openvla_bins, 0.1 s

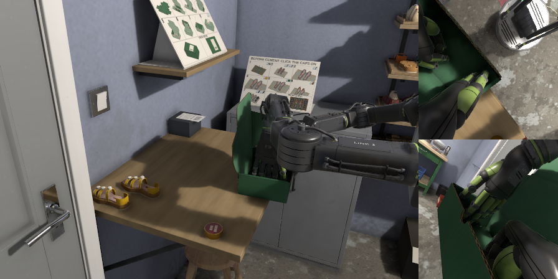R 201 129 1150, -36 92 14, -75 -20 -63, 0, tips 21 44 80, 16 52 126, 6 44 74, -10 41 66, -22 39 60. L 172 114 969, -31 77 -56, -14 -62 -77, 31, tips 55 -104 74, 26 -144 96, 4 -156 99, -17 -146 96, -40 -123 85. Base. Camera 1515, 1 -91 -41

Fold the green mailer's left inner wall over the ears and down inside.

128 128 129 128 128 128 0 128 128 128 128 128 128 128 128 128 128 128 128 128 128 128 127 129 126 128 128 128 76 128 128 128 128 128 128 128 127 127 128 128 128 128 128 128 128 128 128
